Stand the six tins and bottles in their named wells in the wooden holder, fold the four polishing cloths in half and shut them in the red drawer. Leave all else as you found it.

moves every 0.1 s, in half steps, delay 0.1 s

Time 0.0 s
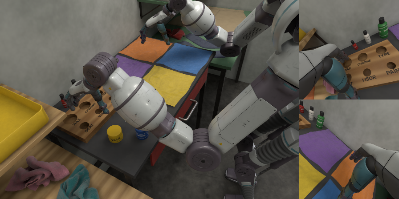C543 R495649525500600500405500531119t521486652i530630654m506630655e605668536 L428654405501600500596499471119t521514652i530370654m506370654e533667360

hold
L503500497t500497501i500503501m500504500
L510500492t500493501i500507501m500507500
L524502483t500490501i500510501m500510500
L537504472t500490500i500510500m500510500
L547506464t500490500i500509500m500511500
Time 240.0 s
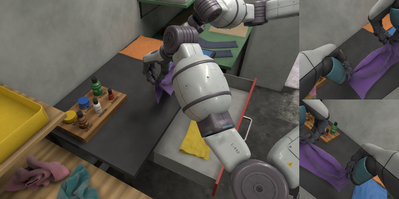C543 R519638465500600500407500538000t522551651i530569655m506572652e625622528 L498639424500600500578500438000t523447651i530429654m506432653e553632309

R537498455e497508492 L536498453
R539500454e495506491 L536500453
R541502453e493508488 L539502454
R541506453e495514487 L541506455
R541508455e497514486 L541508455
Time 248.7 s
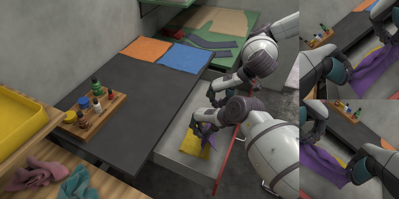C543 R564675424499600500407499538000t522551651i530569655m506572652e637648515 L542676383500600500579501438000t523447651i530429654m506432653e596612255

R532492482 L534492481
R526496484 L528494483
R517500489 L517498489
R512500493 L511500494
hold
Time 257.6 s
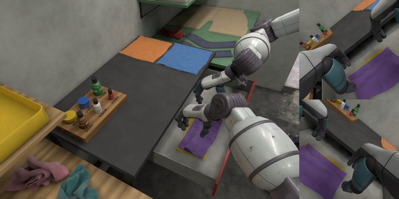C543 R554679435500600500407500538066t522515653i530601655m506601654e640644522 L532680393500600500579500438065t521485653i530399655m506399655e590630268

R511470519 L509472520
R512464521e504480522 L513464523
R514458527e505476526 L514456527
R516454533e510476528 L516454533
R517456541e518476532 L517456541
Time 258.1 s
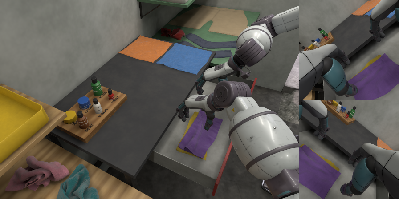C543 R557670441500600500407500538076t521510653i530606655m506606654e642640527 L535671399500600500579500438076t521490653i530394655m506394655e586633273

R514462550e524474538 L514462550
R510474562e535474545 L508476563
R507486572e547474547 L505486573
R504492577e553472547 L503492578
R503494580e556472544 L503492578
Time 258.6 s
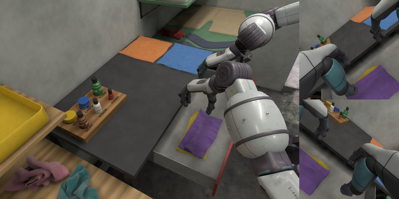C543 R560663454500600500407500538076t521510653i530606655m506606654e650634536 L537664412500600500579500438076t521490653i530394655m506394655e579642287

R504494577e555472542 L503494578
R504494577e557472539 L503494578
R504494577e556470537 L503494578
R503494580e555470535 L504494577
R503494580e555470533 L503492578
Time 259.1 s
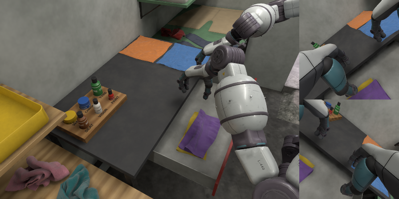C543 R561661476500600500407500538076t521510653i530606655m506606654e667625549 L538662434500600500579500438076t521490653i530394655m506394655e570654315

R503492578501502502500e553470530 L503492578
R504492577 L503492578
R504492577 L503494580
R504494577 L503494578
R503494578 L503494578
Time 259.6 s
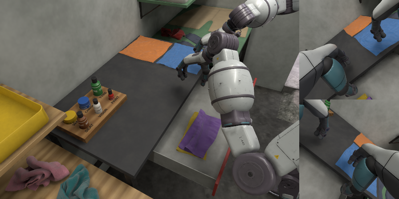C543 R562659496500600500408500538076t521510653i530606655m506606654e680618556 L539660454500600500579500438076t521490653i530394655m506394655e566658338

R502496576 L500494577
R496496576e538470516 L496496576
R489500574e526472514 L485500576
R480504573 L476504575
R475510573 L473510572
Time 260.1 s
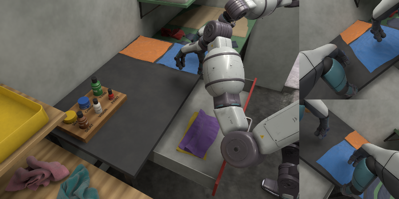C543 R561659515500600500408500538076t521510653i530606655m506606654e688612559 L537659474500600500579500438076t521490653i530394655m506394655e563657358

R473508573 L473508572e489486559
R475506571 L474506569
R476506568 L475506566
R478506563 L476508562500500500500
R480510556 L478510557
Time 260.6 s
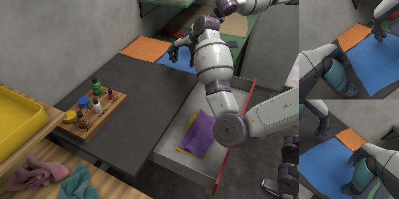C543 R554661534500600500408500538076t521510653i530606655m506606654e689610560 L530661492500600499579499438076t521490653i530394655m506394655e561654373

R483516547 L482514545
R487522534 L486522533
R491524522 L489524523
R493522515e497502499 L491524516
R493520511e498500501 L493522511
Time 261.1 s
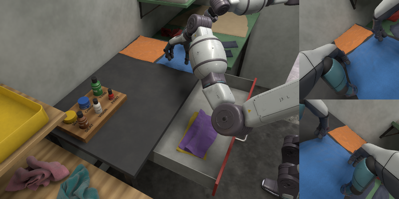C543 R551665544500600500408500538076t521510653i530606655m506606654e688611560 L526666502501600499579499438076t521490653i530394655m506394655e562653380

R495516508 L496518508
R498512505 L498512507
R498508505 L498508505
hold
hold
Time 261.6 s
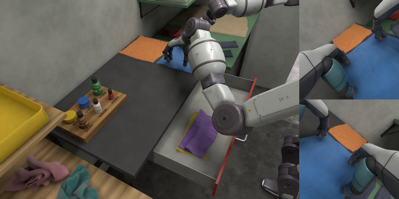C543 R550669546500600500408500538076t521510653i530606655m506606654e687612559 L525670504500600499579499438076t521490653i530394655m506394655e563654381

hold
R500502500
R500508500 L500508500
R500514500 L500514500
R497520499500498500500 L503522501502498499500
R496522499 L503522501
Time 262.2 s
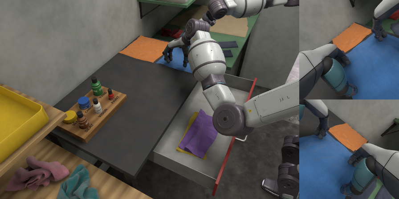C543 R550671546500600500408500538076t521510653i530606655m506606654e687613559 L525672504500600499579499438076t521490653i530394655m506394655e564655380

R497524499 L503522501
R500520500 L500518500
R502516499 L500514500
R500514500m500501501
hold
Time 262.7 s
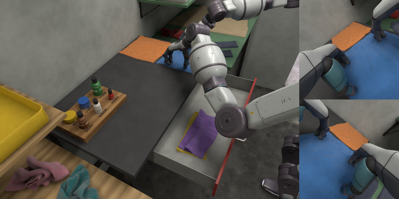C543 R549673545499600501407499537076t521510653i530606655m506606654e687614558 L525675504500600500579500439075t521490653i530394655m506394654e565656379

R500512500i499500500m500501501 L498510501
R500510500 Lt501501500
Rt500500501
L500508500
R501508502
Lt501501501
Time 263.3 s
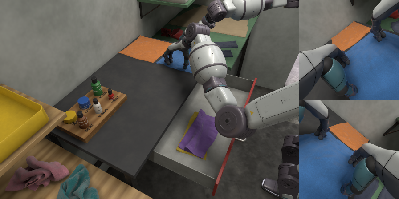C543 R549673545499600501407499537076t521510654i529606655m506606654e686614558 L525675504500600500579500439076t521490653i530394655m506393654e565656379

hold
Rt500499500m500500501
R500508500t500502500i500497500m500499500 Lt501502500
Rt500505500i500496500m500498500
hold
Rt500504500m500497500 Lt501502500
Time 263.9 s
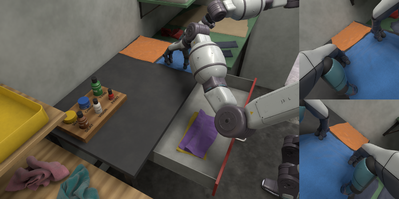C543 R549673545499600501407499537073t521510654i529603655m505606654e687614558 L525675504500600500579500439076t521490654i530394655m506394654e565656380

Rt500503500
Rt500504500 Lt501501500i500502500m500502500
Rt501511500i500494500m500495500 Lt500496500i500505500m500505500
R501510502t501520498i500488499m500492499 Lt500493500i500508500m500509500
Rt502524497i500486499m500490499 Lt500489500i500510500m500512500
Rt502524496i500486498m500489498 L498510501i500505500
Rt501519497i500486498m500489499 Lt501502500i500505500m500505500
Rt500509498i500487498m500490499 Lt501498500m500501500
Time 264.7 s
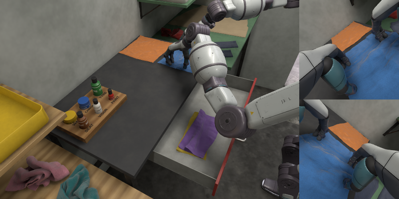C543 R549673545499600500407499537036t523535651i529591654m506593653e687614558 L526675504501600500579500439063t521487654i530402655m506403655e565656380

R503510501t499501500i500492499m500494500 Lt501487499i500508499m500504499
Rt499496502i500495500m500496501 Lt502477498i500514498m500506499
R504510501t499494502i500497500 Lt502474496i500516497m500508498
R503512501t499494502i500497500 Lt502475496i499514498m500509499
Ri500496500 L496508501t501486497m500508499
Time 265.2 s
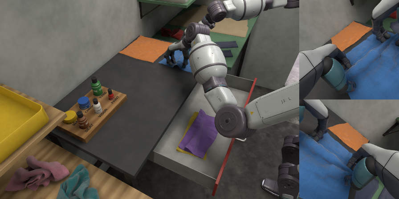C543 R549673545498600501407498537028t522537651i530586654m506585653e687614558 L526675504501600500579499439041t522474652i530416653m506409653e565656380

Rt500495501i500497500 Lt500499501i500502501
L502508499t499505502m500506500
R504512501i500499500m500500501 L502510499t499506502i500499501m500505501
Rt499495501 Lt499505501
Lt499505501i500499501m500503501
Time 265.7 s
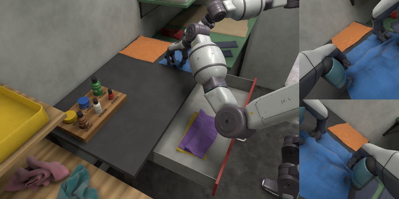C543 R549673546498600501407498537030t522535652i530585654m506584654e687614558 L525675504500600501579501439025t522464651i529422653m506417654e565656379

Lt500505501
Rt500495501 Li500498501
Lt500504501
hold
Ri500499500
Lt500504501
Rt500497501i500498500 Lt500502501i500499500m500503500
R504510501t500504499i500494499m500498499 L502510499t500497500i500502500m500505500
Rt501512498i500488498m500495499 Lt501492499i500506499m500507499
R502512499t501519495i500484496m500493498 Lt501489497i500508498m500508498
Ri499484496m500494498 Lt500492498m500508498
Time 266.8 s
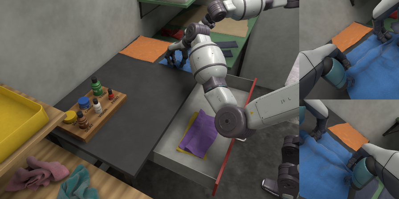C543 R549673546498600501407498537020t523541651i530583654m506581653e687614558 L525675504500600501579501439020t522462652i529425653m506418654e565656379

R504510499t500508498i499488497m500495499 Lt500498500i500502500m500506499
Rt500499501i500494499m500498500 Lt499504501i500498501m500504500
R504508501t499495502i500498500m500499501 Lt499505502
R504510501t499493503i500499501 Lt499505501i500498501
Rt499493502i500500501m500500501 L501510497t500504501i500498501m500503500
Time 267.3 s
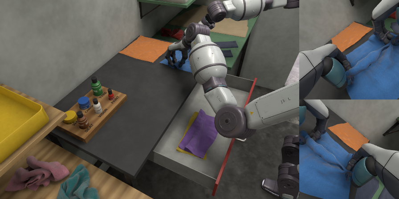C543 R549674545499600501407499537006t522548650i530574652m506576652e687614558 L525675504500600501579501439015t522460652i529427653m506422654e565656379

Rt500494502m500500501 Lt500504501
R503512501i500501501 L499512498m500503500
Rt500495502m500500501 Lt500503501
Li500498501
Lt500503501
Rt500497501i500500501m500499500 Lt500501500i501500500m500503500
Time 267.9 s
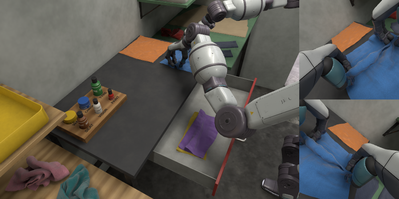C543 R549673545499600501407499537011t522544652i530574654m506575654e687614558 L525675504500600501579501438018t522463652i529426654m506422654e565656380

R503512501t500504499i500496499m500497499 L501512497t500494499i500505499m500506499
Rt501512496i500491497m500494498 L501510497t501486496i500510497m500508498
R503510501t502518494i500487496m500493498 Lt502480494i500513495m500511497
Ri499487496 Li500510496m500510497
Rm501496499 L499506498m500507498
Rt501512496i499487496m501495499 Lt501489496i499509497m500505499
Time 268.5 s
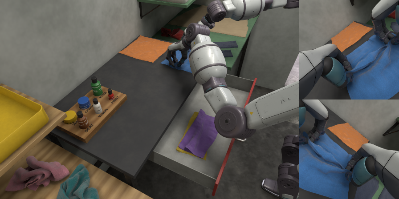C543 R548673545499600500407499537000t522551650i529572654m506571653e687614558 L525675504500600501579500439000t523452650i530433652m506432652e565656379

R504508501i500487495 L500506500t501488496
Rt501513495i500486495m500494498 L500508500i499510497m500503499
Rt501514495 Lt501487496i500511497m500503500
Lm500503499
R503510501 Lt501485495i500512496m500503500
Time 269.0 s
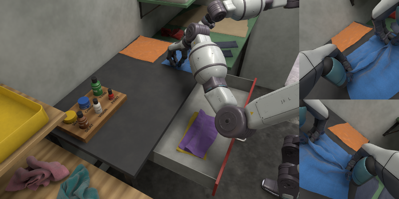C543 R549673545499600501407499537000t523551650i530572654m506571654e687614558 L525675504500600501579500439000t522452651i530434653m506436651e565656380

Ri499486495 Lt501484494i499513495m500503499
Rm500493498
Lm500502499
Ri500485495 Lt502483494
Rt502515495m501493497
hold
Rt501516494 Lm501502500
Ri499485494m500492497 Li500514495
Rt501516494
Lt502482494m500503499
R503508501i500484494 L499508498
R503506503 L499504498i500514495
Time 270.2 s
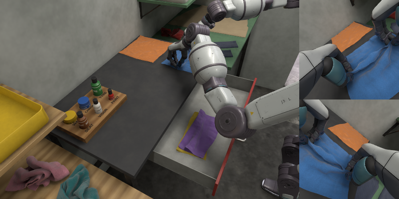C543 R549673545499600501407499537000t522550651i529571654m505570654e687614558 L526675504500600501579500439000t522453652i529434654m506438652e565656380

R503500501 L499498498t502481493i500515494m500504498
R503492501t501517494 L500490500
R503482501 L500482500
R501476502 L500474500t501480493m500503499
R500476500 L502474499498502501500i498515494
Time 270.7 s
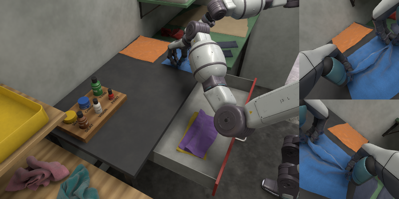C543 R549671546499600500407499537000t522550652i530571655m505569654e687613559 L525672504500600500579500439000t523453652i531434654m506439652e564656380

R500476500499500498500i499484494 L502476499
R500476500m501492496 L500478500i499516494m500504499
R500478500 L500478500t502480492
R500480500t502518493 L500478500t502479492i499517493
R500480500 L500480500m501504498
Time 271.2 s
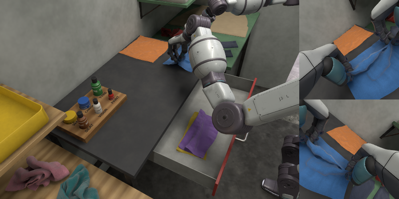C543 R549664545500600500407500537000t522550652i529570655m506569654e686611559 L526666504500600500579500438000t523453652i531435655m506440653e563653382

R500486500 L499484498
R500492500 L499492498t502478492
L500498500
L500500500
R500500500
hold
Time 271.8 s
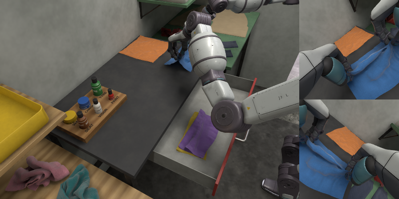C543 R549661545500600500407500537000t522550652i529570655m506569654e686610560 L526663504500600500579500438000t522453653i529434655m506440653e562652383

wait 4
L499502498
hold
hold
hold
R500498500 L500498500
R500494500 L500494500
R498486501 L500486500
R498480501 L500480500
R497470499500502500500e493484505 L501472502
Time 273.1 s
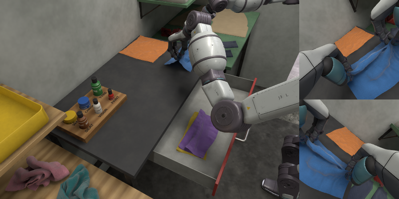C543 R549660545500600500407500537000t522550652i529570655m506569654e686610560 L526661504500600500579500438000t522453653i529434655m506440653e562652383

R497464497 L502464499
R498458494 L501456497e483478506
R499456492 L502454495e469466496
R498452490 L501452491e460458489
R498456488 L500454487e467464491
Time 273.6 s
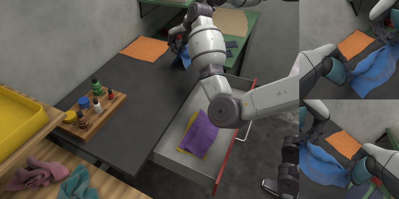C543 R548649544500600500408500538000t522550652i529570655m506569654e684605561 L526651503500600500579500438000t522453653i529434655m506440653e555645383

R497460480 L500460481
R497466474 L497466474
R496476465 L496474465
R494480460 L496480459
R494482453 L494484455
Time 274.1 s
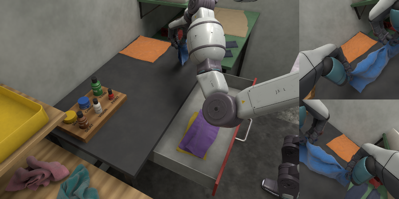C543 R547641539500600500408500538000t522550652i529570655m506569654e681603561 L526642498500600500579500438000t522453653i529434655m506440653e552642380

R494486453 L494486453
R496490453 L498490452
R498494454 L498494452
R499496456 L499496456
R498498460e482498498 L498498460
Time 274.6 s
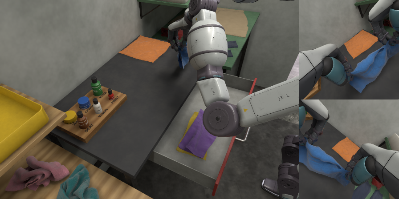C543 R546638525500600500408500538000t522550652i529570655m506569654e675605560 L524639485500600500579500438000t522453653i529434655m506440653e551643369

R499500468 L499500468
R500500477 L498500477
R499500485 L499498485
R498500490 L501500491
L501500496
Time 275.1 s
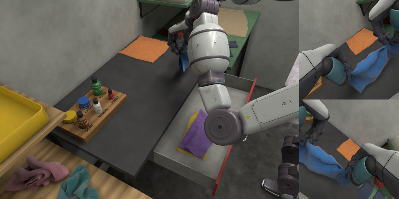C543 R546638519500600500408500538000t522550652i529570655m506569654e672605559 L524638478500600500579500438000t522453653i529434655m506440653e551644365

hold
hold
hold
hold
hold
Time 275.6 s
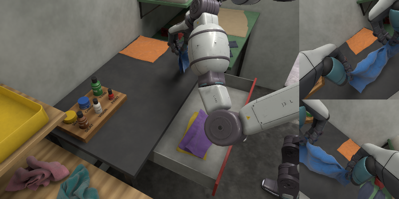C543 R546638518500600500408500538000t522550652i529570655m506569654e672605559 L524638478500600500579500438000t522453653i529434655m506440653e551644364

hold
hold
hold
hold
hold
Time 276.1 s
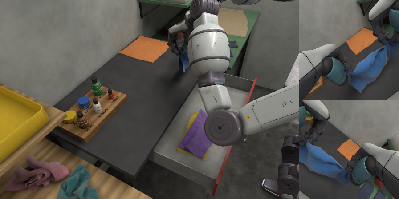C543 R546638518500600500408500538000t522550652i529570655m506569654e672605559 L524638478500600500579500438000t522453653i529434655m506440653e551644364

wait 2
R503500497 L501500497
R505500496 L504500494
R508500493499500498500 L507500491e498496490
R511500490 L511500490
R514500484 L514500484499500498500
R519502481499500498500 L519502481
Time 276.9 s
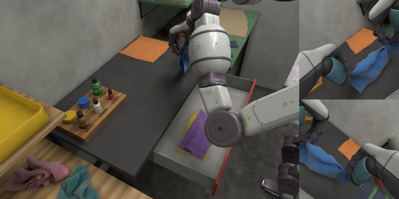C543 R548637517501600500408501538000t522550652i529570655m506569654e673605559 L526638476500600500579500438000t522453653i529434655m506440653e551644362

R523498477499498496500 L523500477497500497500
R528498471499498496500 L528500471
R531500468499500496500 L530500466497500497500
R535502462499500496500 L533502462497500497500
R537500461498500494500 L537504461496500495500
